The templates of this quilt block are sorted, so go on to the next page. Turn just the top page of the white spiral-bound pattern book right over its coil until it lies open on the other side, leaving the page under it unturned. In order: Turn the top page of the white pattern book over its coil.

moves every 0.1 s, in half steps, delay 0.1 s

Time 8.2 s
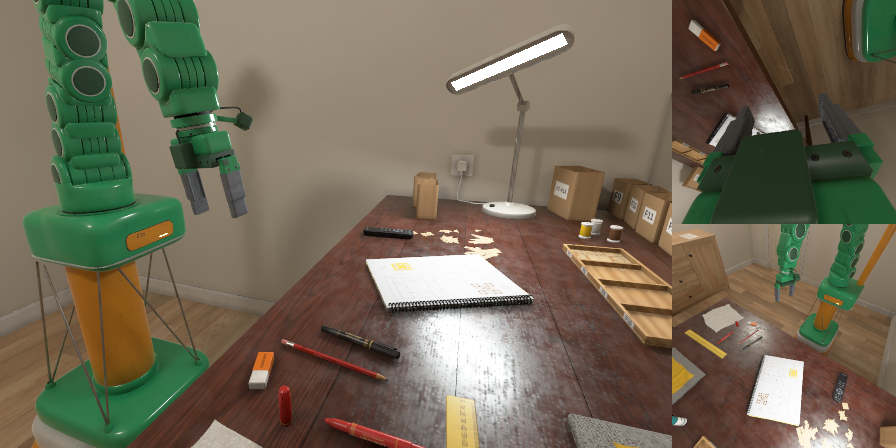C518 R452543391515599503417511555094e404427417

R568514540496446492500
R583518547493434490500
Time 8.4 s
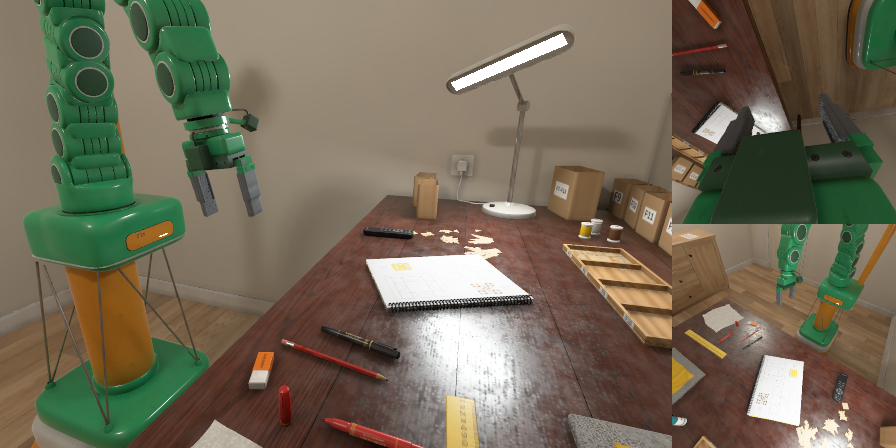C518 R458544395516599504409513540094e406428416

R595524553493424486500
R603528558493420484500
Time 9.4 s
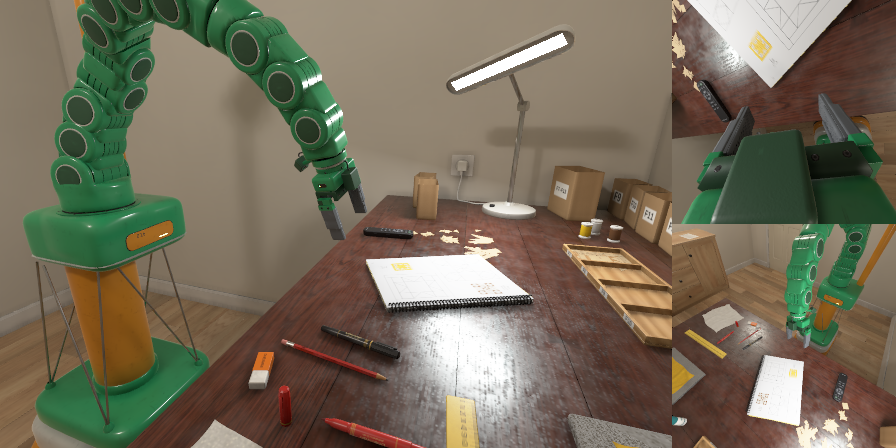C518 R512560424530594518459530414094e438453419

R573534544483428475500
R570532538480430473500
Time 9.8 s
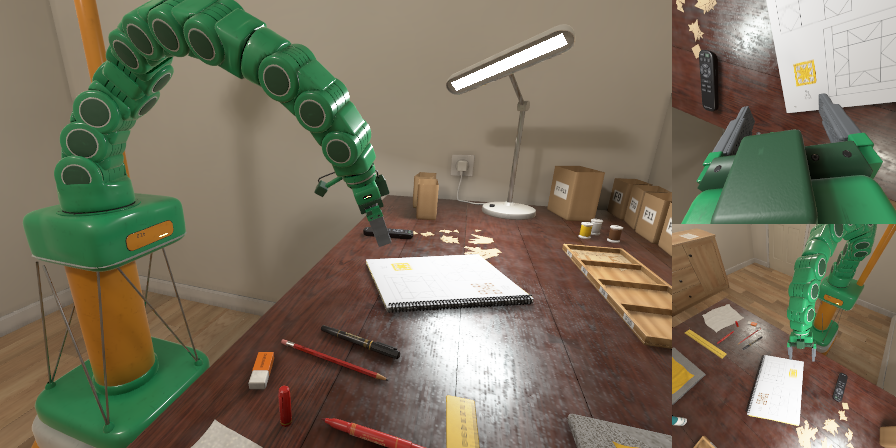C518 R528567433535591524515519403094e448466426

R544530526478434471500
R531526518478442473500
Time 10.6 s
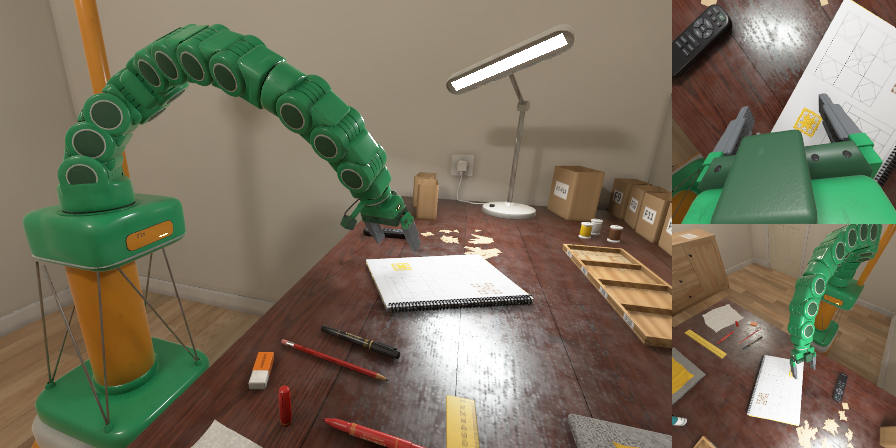C518 R538576439541586529568491428094e456479433

hold
R500502496
R498506494
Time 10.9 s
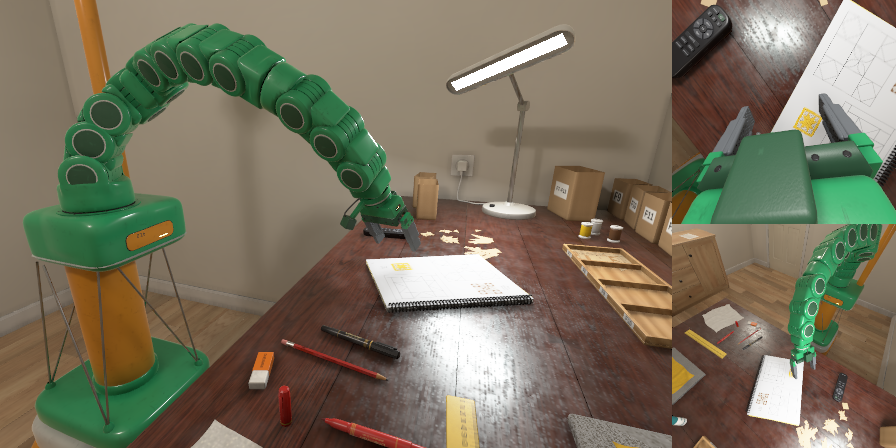C518 R538576439541586528568491427094e456479433

R498508494
R498508494
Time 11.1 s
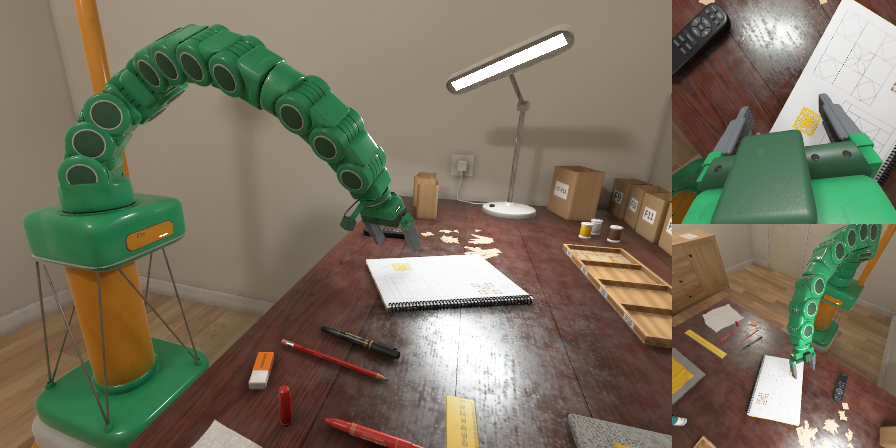C518 R538577438541586528568491427094e456480432

R498508494500498500500
R498508492e503502490
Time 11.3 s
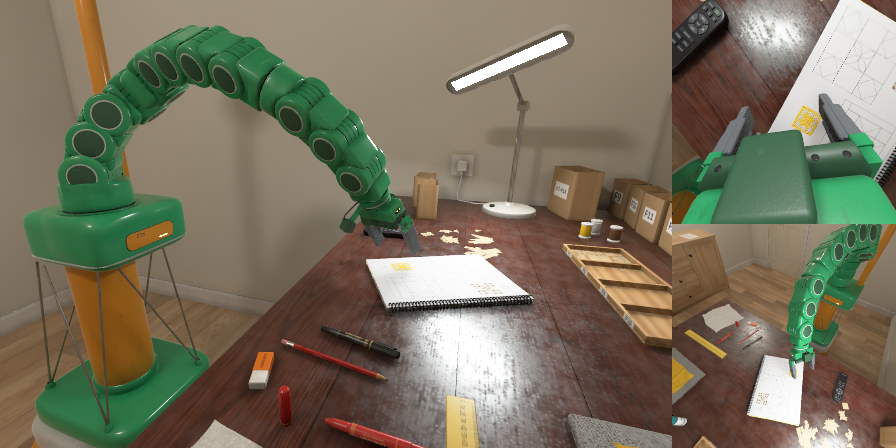C518 R537578438542586528568491427094e456480432

R498508492e503498488
R498508492e501500488
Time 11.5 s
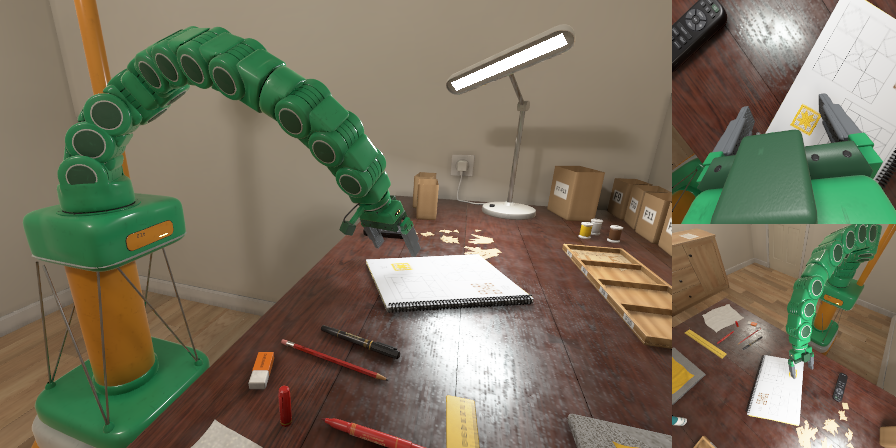C518 R537579437541586529569491428094e456481431

R500506494
R498508494
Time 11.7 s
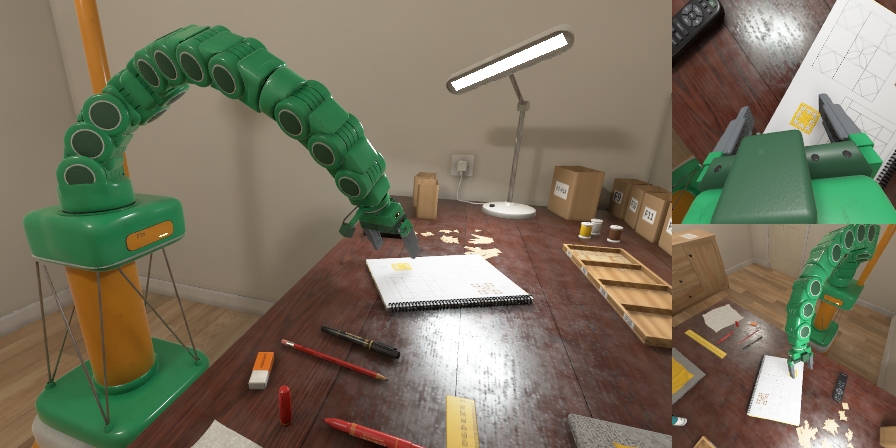C518 R537580436541586529569491428094e456481430

R498508494
R498508492500498498500
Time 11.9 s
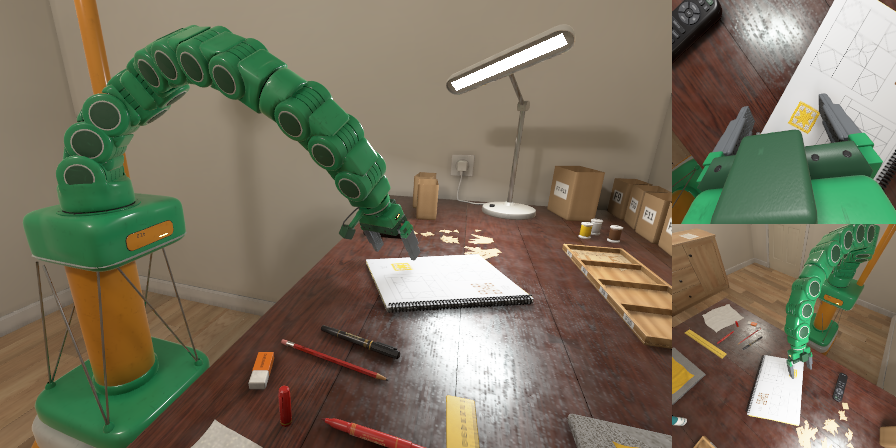C518 R537580435541586529569491428094e456481430

R498508492
R498508494
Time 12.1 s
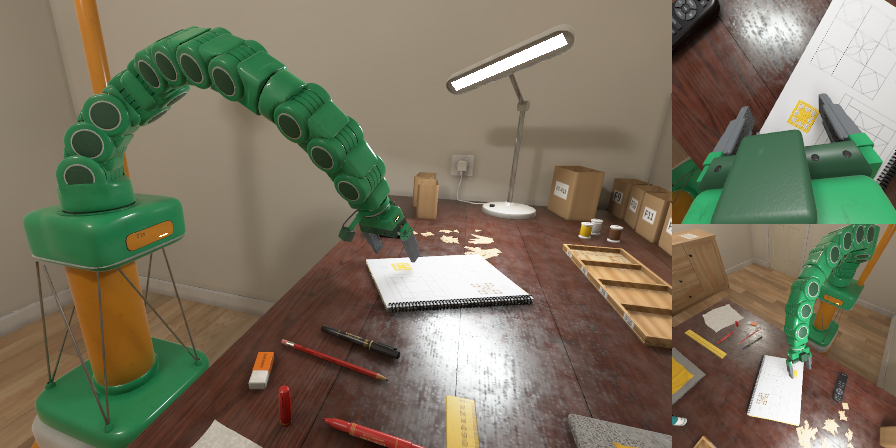C518 R537581434542586529569491428094e456482429

R500508498
R500508500
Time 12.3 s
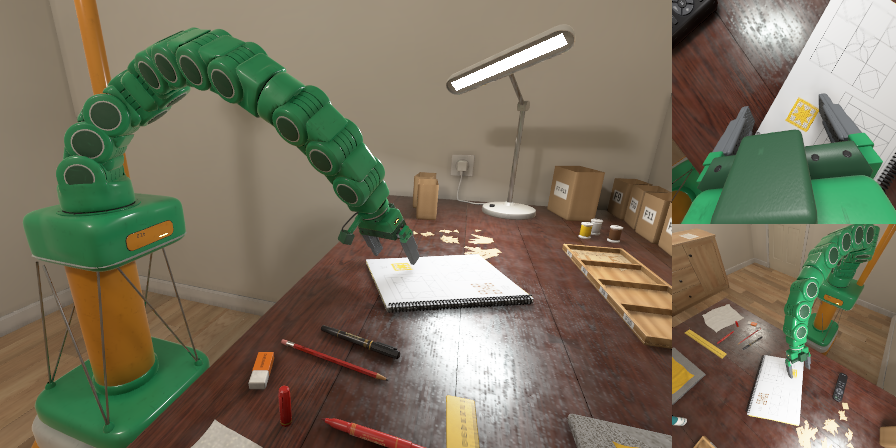C518 R536582434542586529569491429094e456483429

R500506500
R500506500
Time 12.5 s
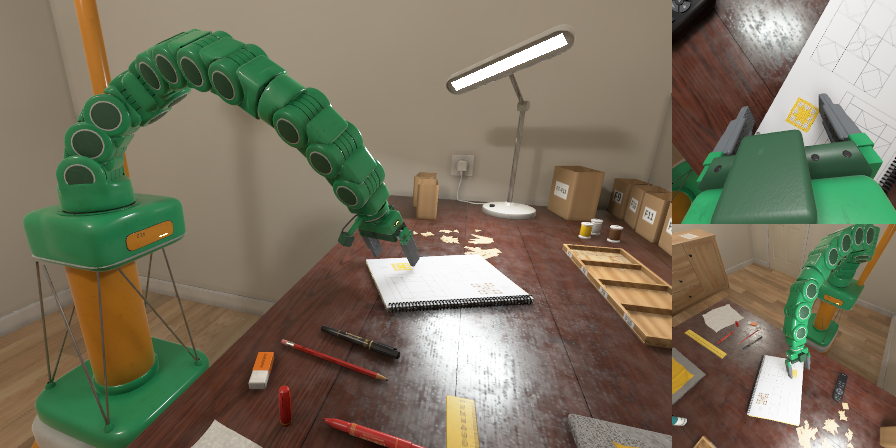C518 R536583434542586529569491429094e456484429

R500508500
R500508500
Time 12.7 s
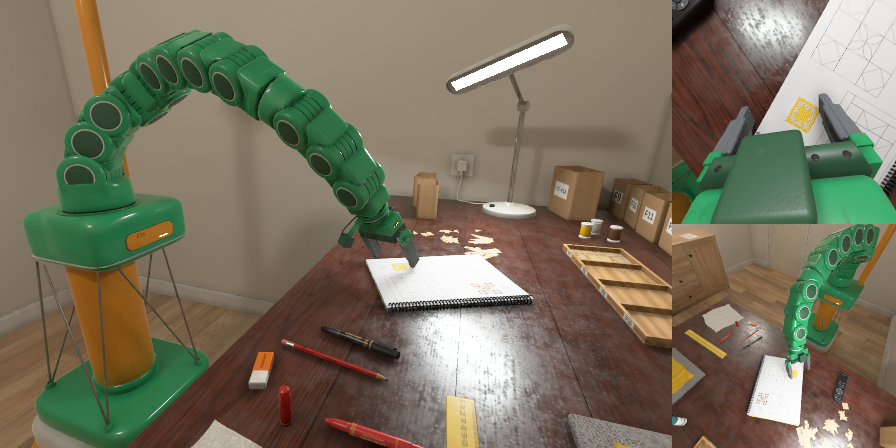C518 R536584434542586529569491429094e457484429

R500506500
R500500500
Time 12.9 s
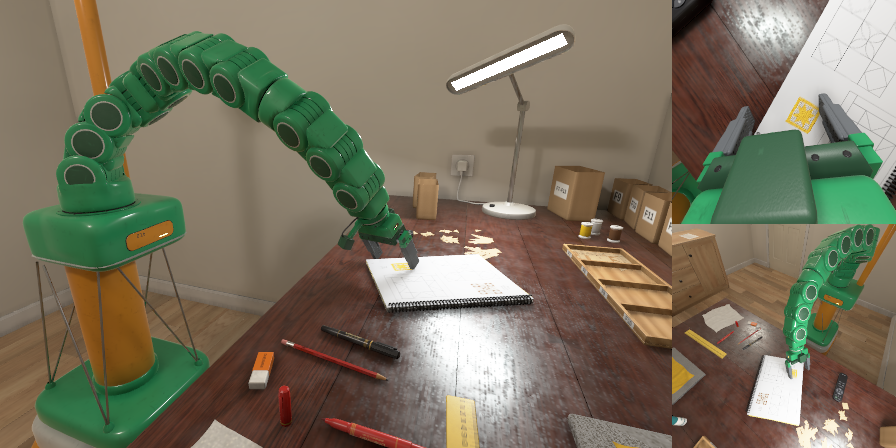C518 R536585434542586529569490429094e457485429

hold
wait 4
R502498494
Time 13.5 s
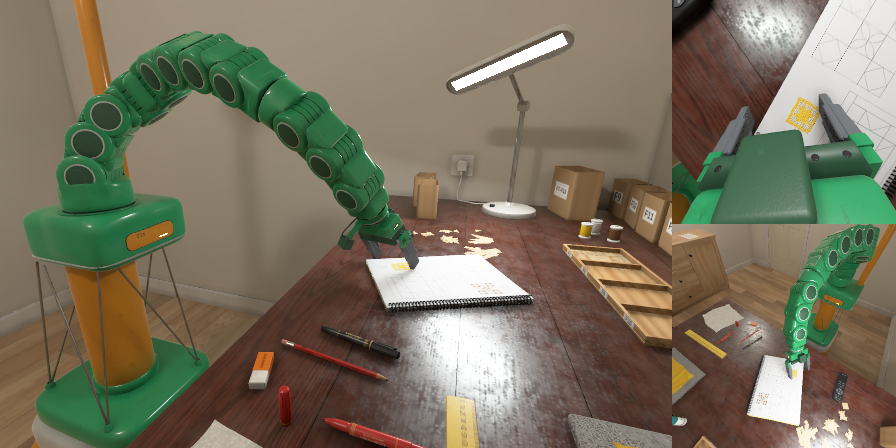C518 R536585434542586529569490429094e457485429

R501498488
R501498486
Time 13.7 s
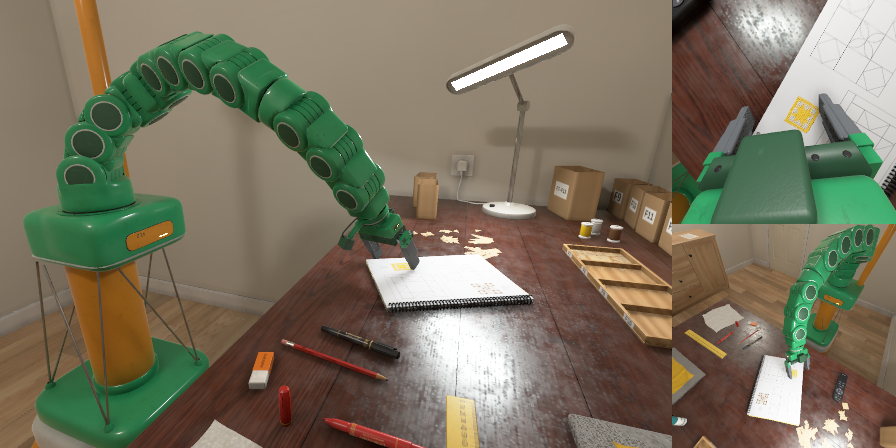C518 R536585433542586529569490429094e457485429

R501496488
R502492492
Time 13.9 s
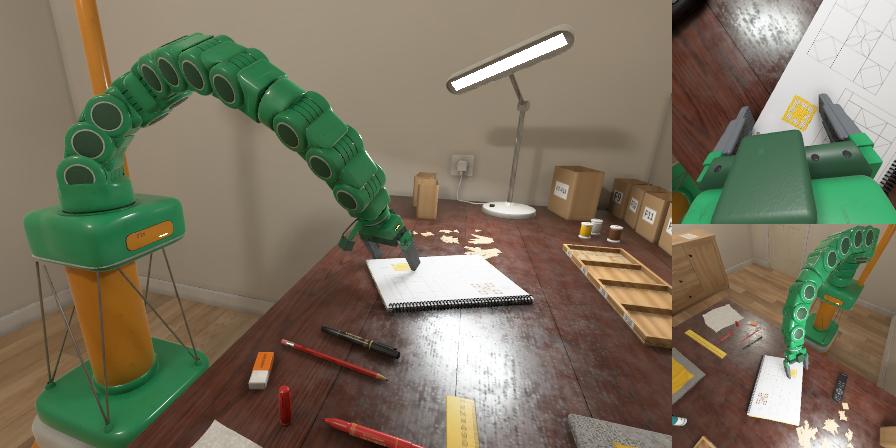C518 R537585431542586529569491429094e457485428

R502490494
R500486494
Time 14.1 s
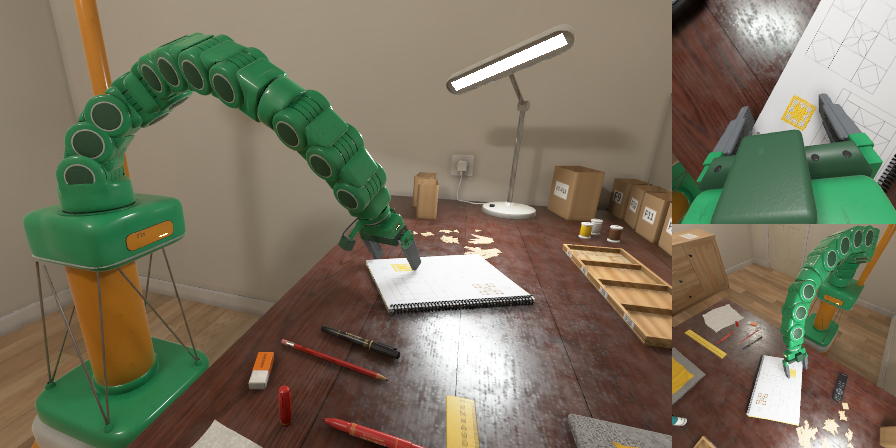C518 R537584431542586529569491429094e457485428

R500484492
R501484490
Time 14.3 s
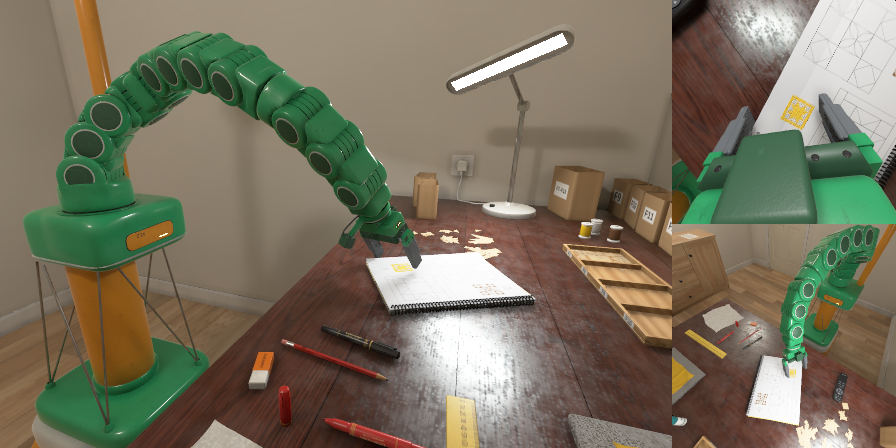C518 R537582430542586529569491428094e457484427

R501486488500500500500
R499486486498506498500
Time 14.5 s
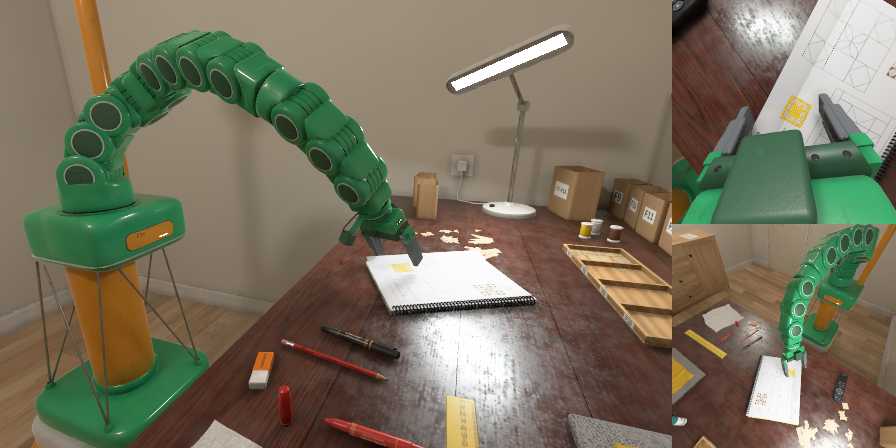C518 R537580429542586529569491428094e456483427

R497484482498514494500
R495486480495522490500
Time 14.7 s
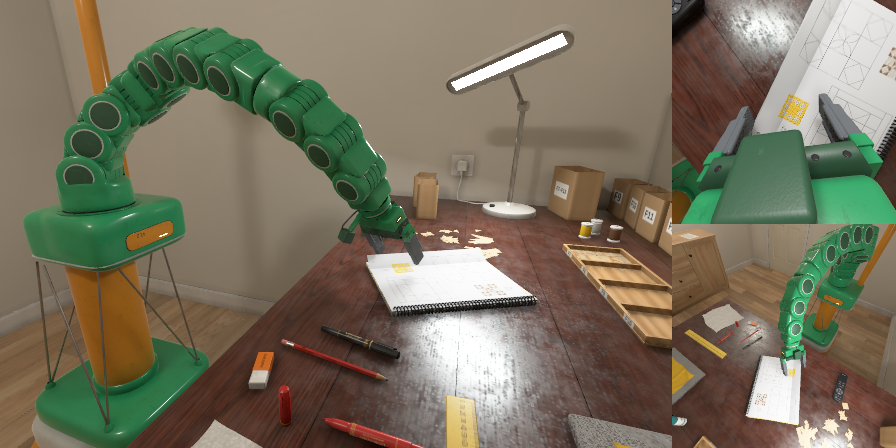C518 R537579427544586527567489426094e455482426

R495486474493528488500
R493484478493530486500
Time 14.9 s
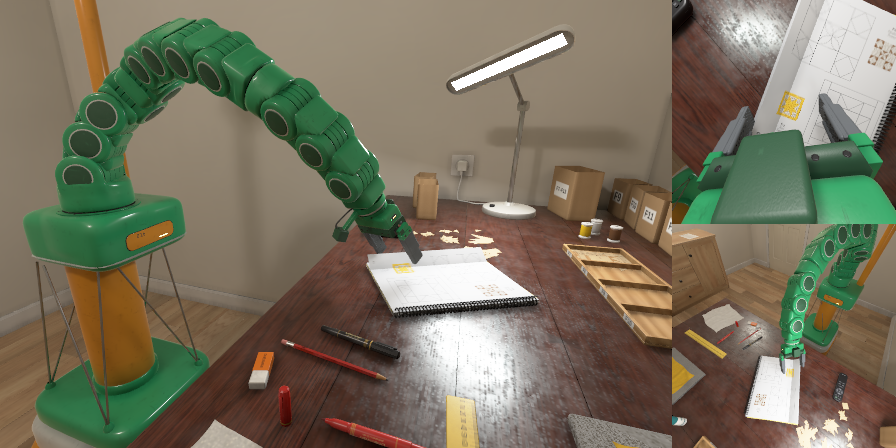C518 R536578425549584521559485420094e452480424

R491486478493530486486
R489490489495528488500
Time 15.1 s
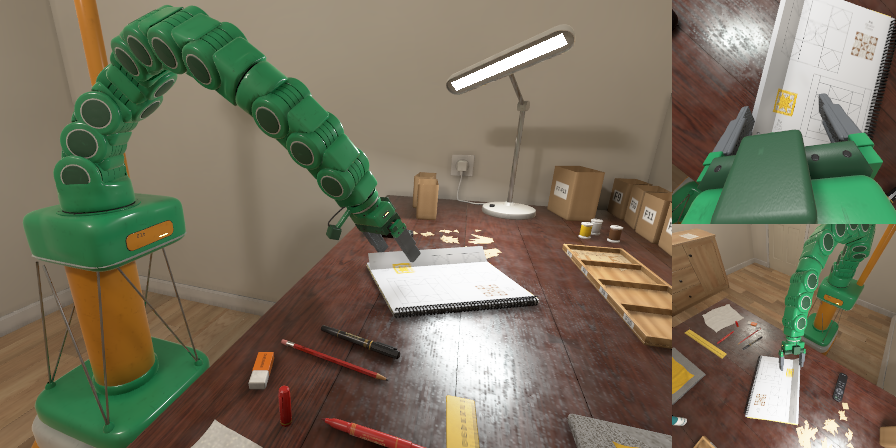C518 R535576422556582512548480414094e448476422

R488494497495526488500
R486498503495524488480
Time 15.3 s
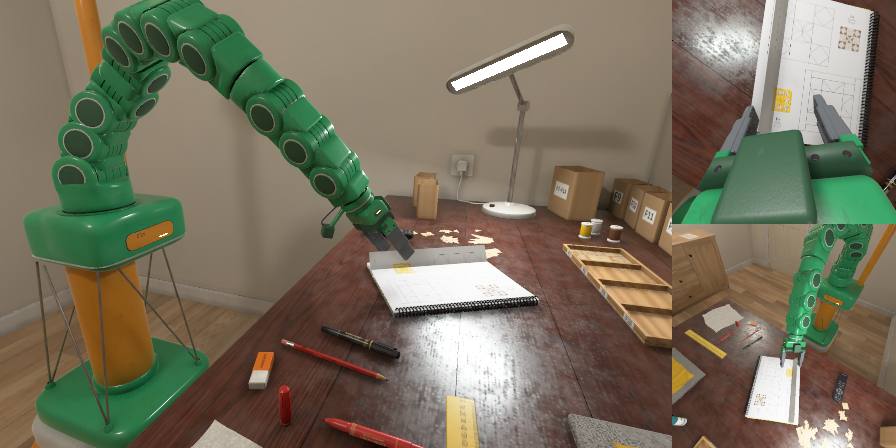C518 R534575421561579504537476410080e447473421

R484500507497524488500
R486504509497522490473
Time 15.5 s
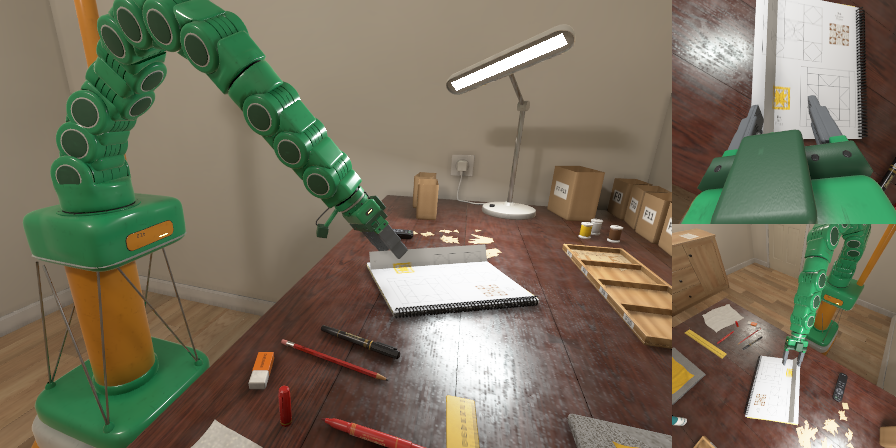C518 R533575422564576497528473408060e447470424

R491504513496520492500e522490563
R491506519496518494472
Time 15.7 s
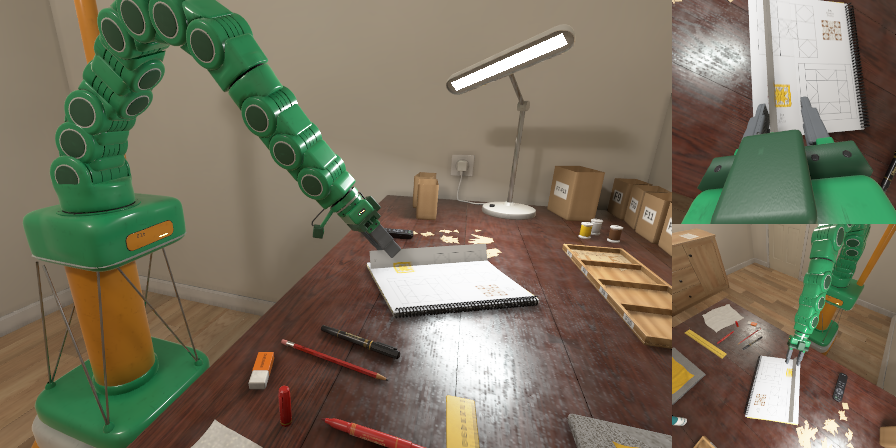C518 R532575423567574491519471406039e448469428

R493508518498510496500
R497506516
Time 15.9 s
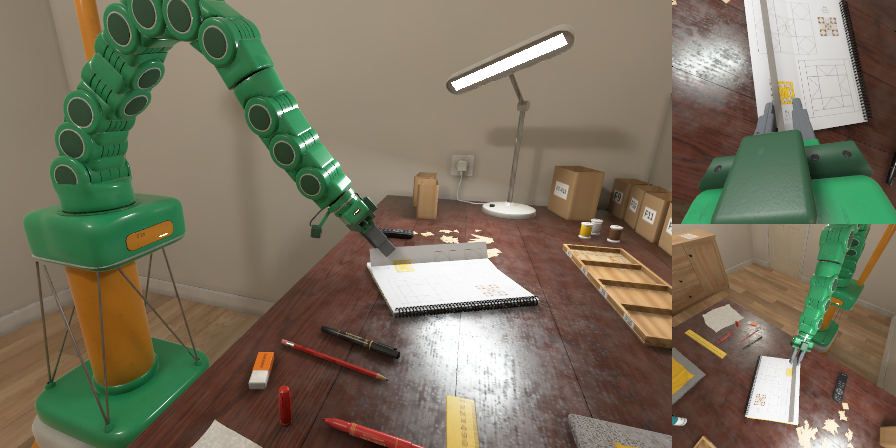C518 R531576426568572486513470406018e451468436

R497504510
hold
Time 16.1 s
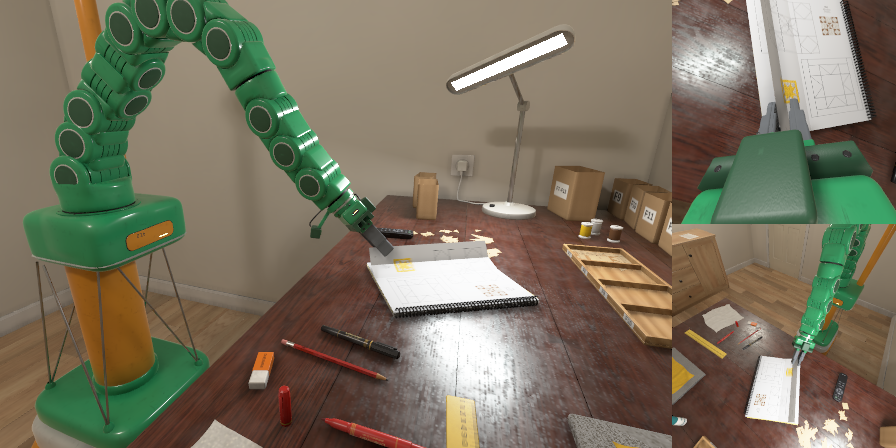C518 R530576427568572485512470405018e451468438

R500500502500500500482
hold
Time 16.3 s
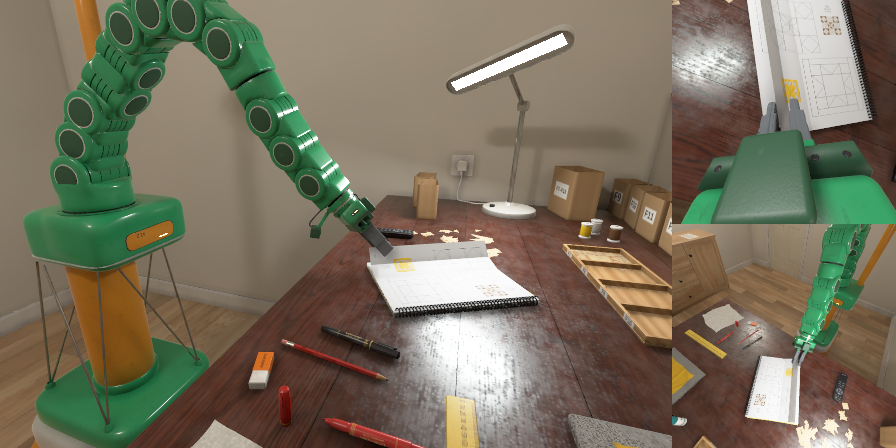C518 R530576427568572485512470405011e451468439

hold
hold
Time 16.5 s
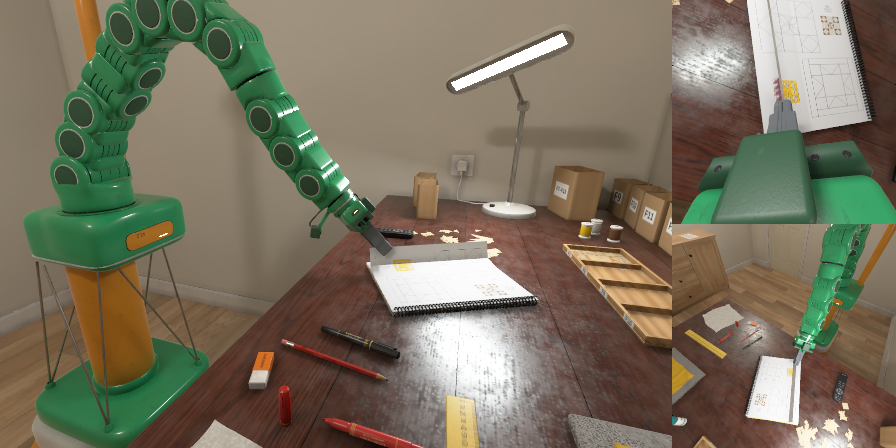C518 R530576427568572485512470405000e452468439

hold
R500490494
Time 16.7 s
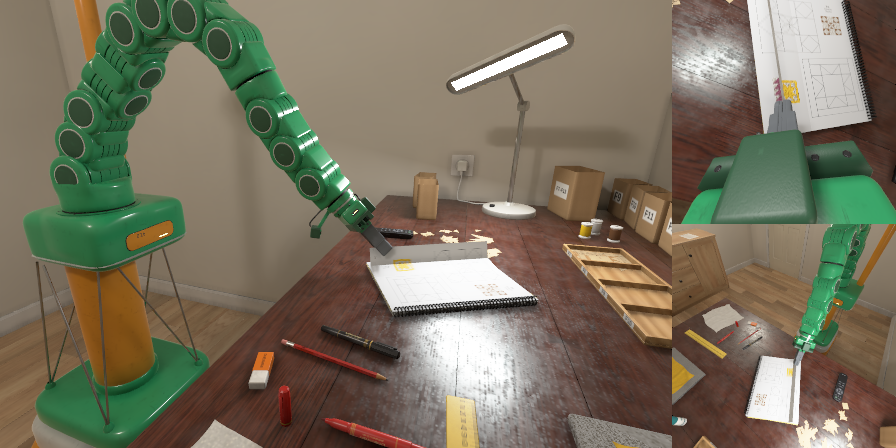C518 R530576427568572486512470406000e451468439

R501478488
R503462482506500502500
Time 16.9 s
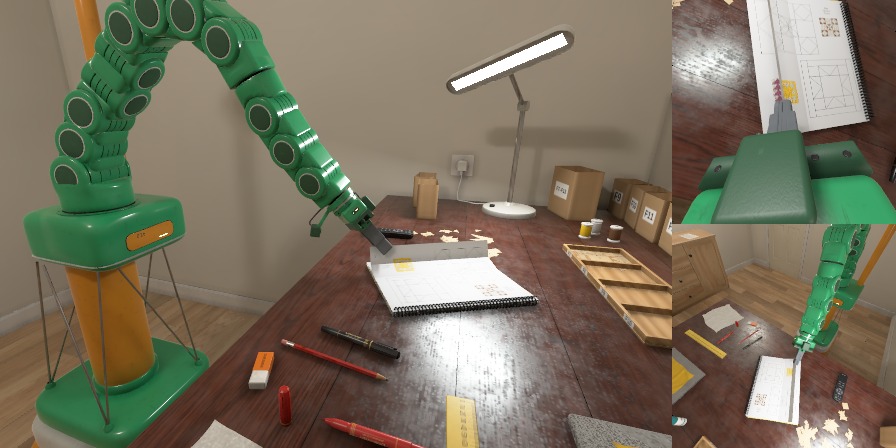C518 R530575427568572486512470406000e451468438

R505446478512500501500
R508434471520500501500
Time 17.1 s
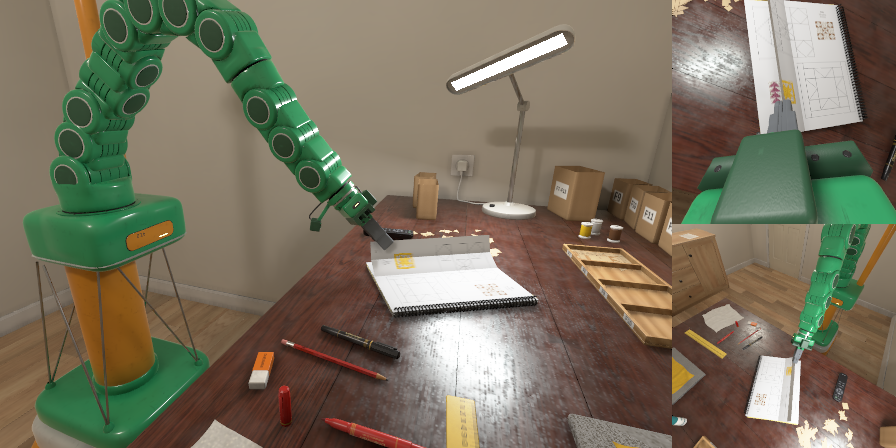C518 R531570425567573488513473405000e449465436

R510432467528500502500
R505452474522500501500
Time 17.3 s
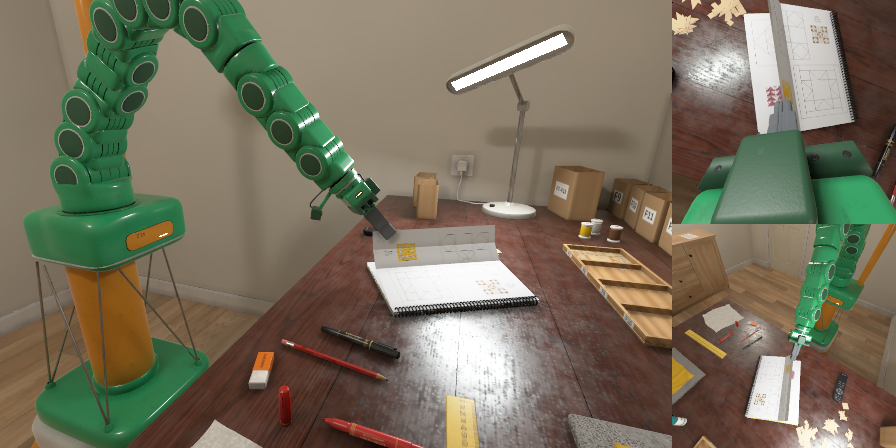C518 R531563421566575494513481403000e445461430

hold
hold
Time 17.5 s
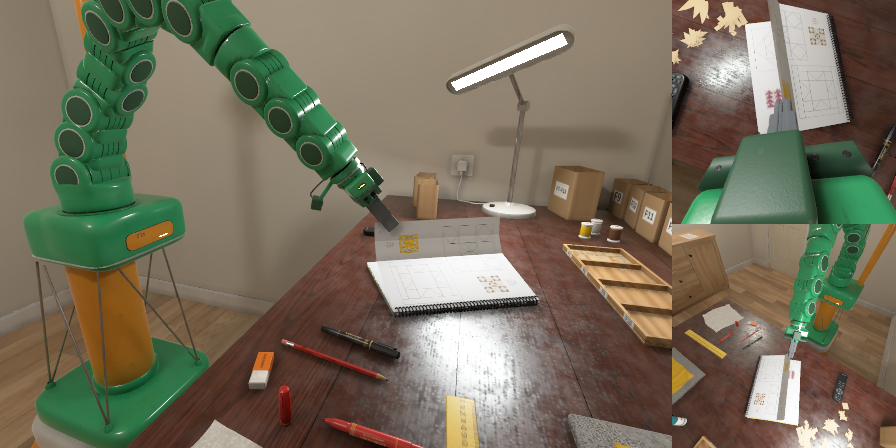C518 R532559418565576499513488402000e441458423

R500500502
hold
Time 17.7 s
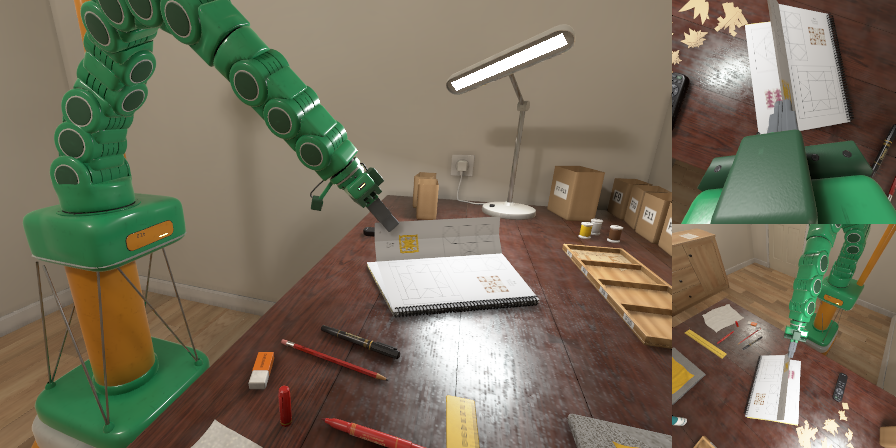C518 R532559419565576499513488402000e441459423

hold
R505476486516500499500
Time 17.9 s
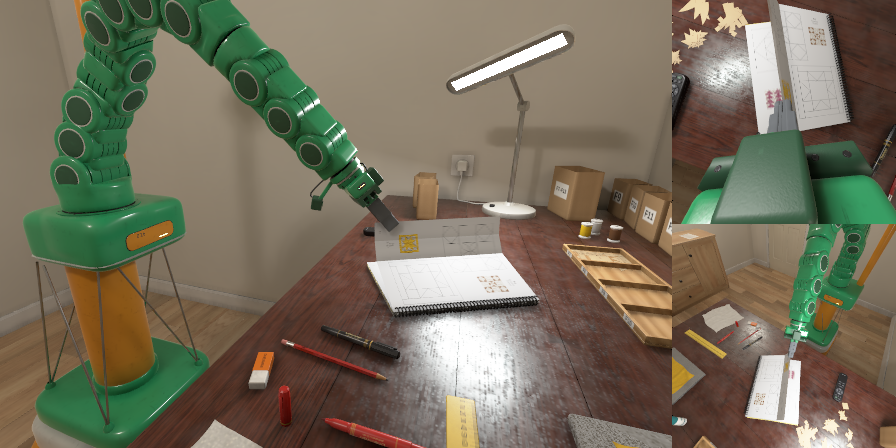C518 R532559419565576499513488402000e441459423

R508456469532500500500
R508454459536500502500
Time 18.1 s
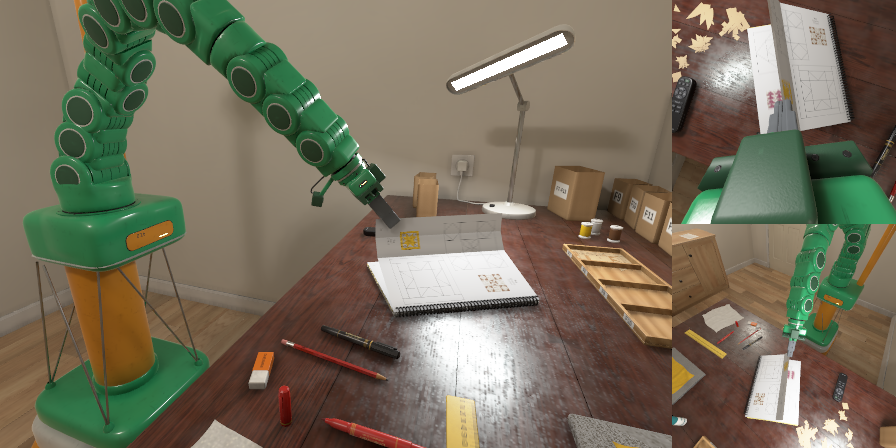C518 R532556417564577505513496401000e439459420

R505460456536500502500
R505464452534502500500e492522458
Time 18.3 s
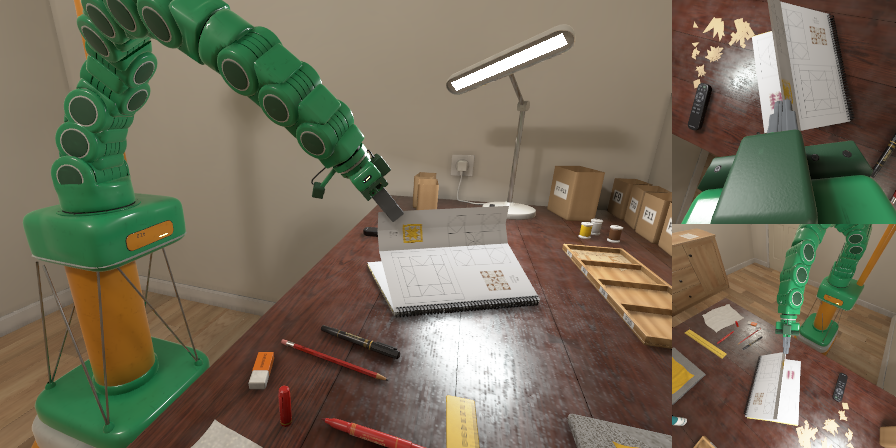C518 R532551412562577516513510401000e436460413

R507466450534502500500e508518461
R511464445536502500500e518520459
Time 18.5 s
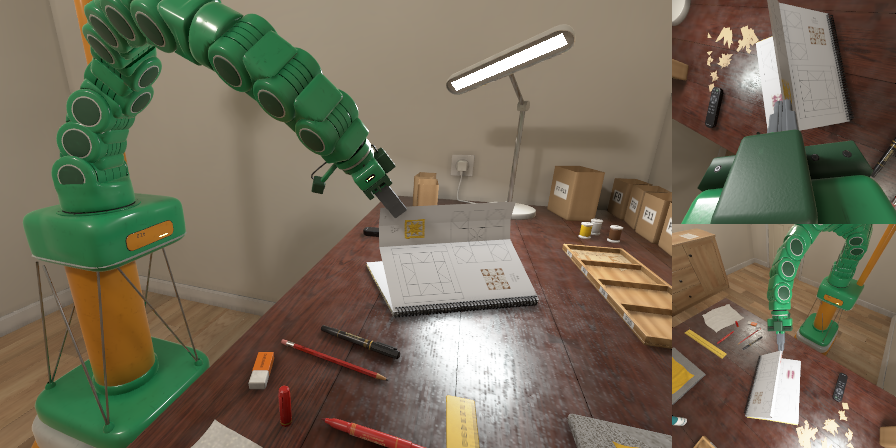C518 R533547407561575526512523404000e435462409

R512464437534502500500e523526453
R512468429530502500500e525530446
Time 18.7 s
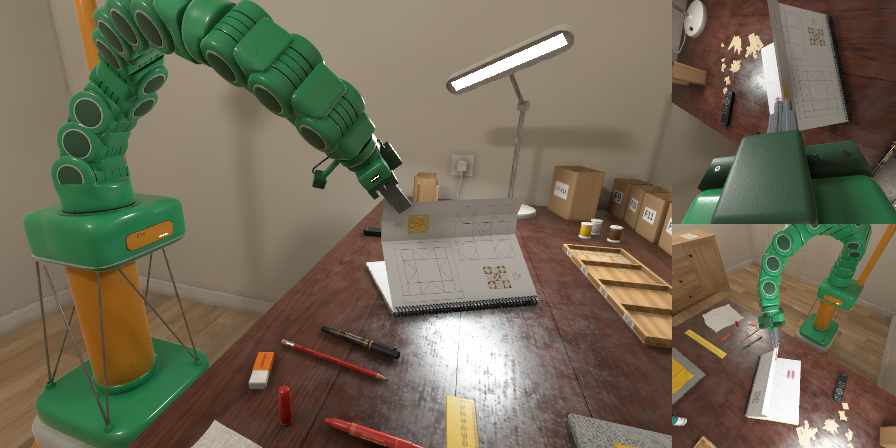C518 R533544401559572536512536408000e438464405

R514468421526504499500e523532441
R513474419518504497500e519536441
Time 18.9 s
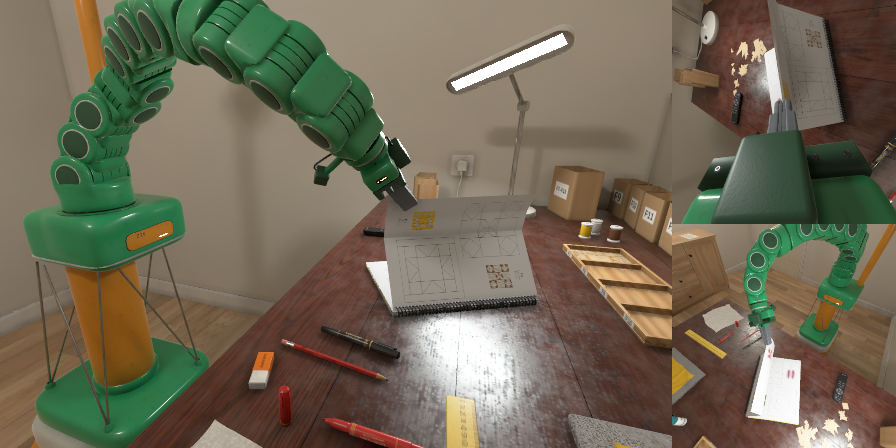C518 R534540393558569544512546412000e441467399

R513482417510504497500e515536443
R513490417e509538439
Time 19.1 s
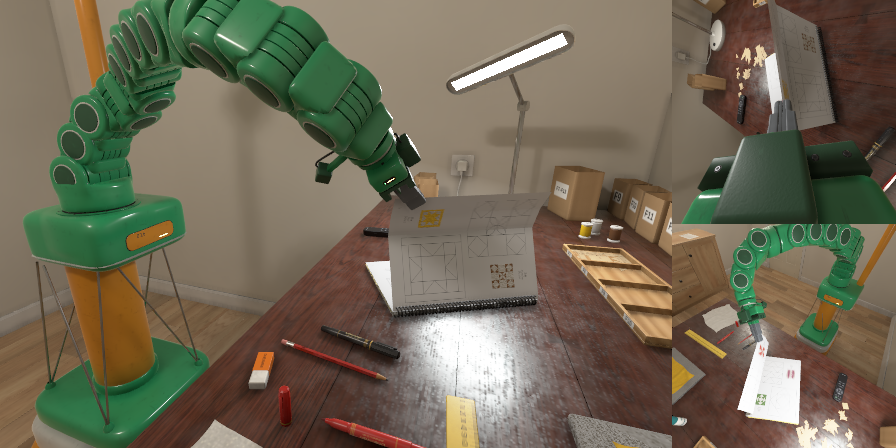C518 R536537384558567547512550414000e444471393

R513502419e504542438
R513512419502504494517e500552436
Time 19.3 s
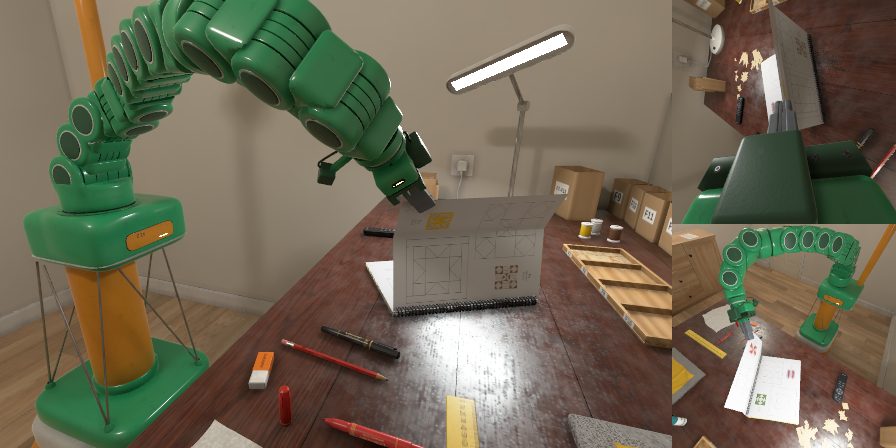C518 R537537375557566548512551415000e446476386

R513522415495506490500e495560444
R513534413491510484531
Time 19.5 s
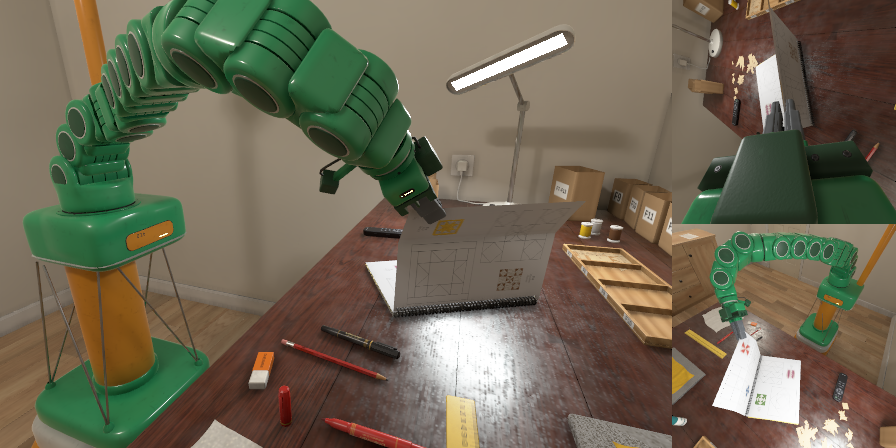C518 R538539367559565548512551415015e447482379

R511544415487512479500
R510562423483512477525
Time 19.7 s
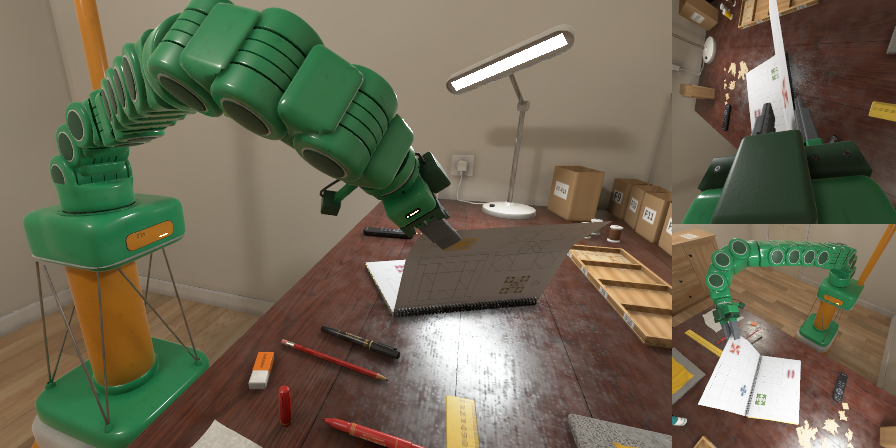C518 R539543357564564544512547413038e446490374

R508570433481512477500
R507582448481510479517
